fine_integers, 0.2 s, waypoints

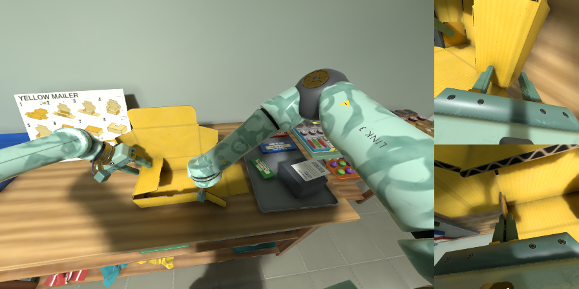R 539 -49 59, 64 -5 -76, 8 100 0, 2. L 563 182 86, 16 -50 -85, 7 87 -49, 54. Base. Head -13 42. Camera 174 -18 515, 72 -16 -68, -22 -98 0
53892,-4867,5855,980,24381,-322,202,56340,18176,8624,440,28621,-7667,5362,0,0,0,-2191,7417

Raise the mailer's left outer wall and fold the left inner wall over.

53916,-4724,5817,949,24215,-245,14,55857,17585,7888,446,28872,-6445,5662,29,6,-8,-2197,7417
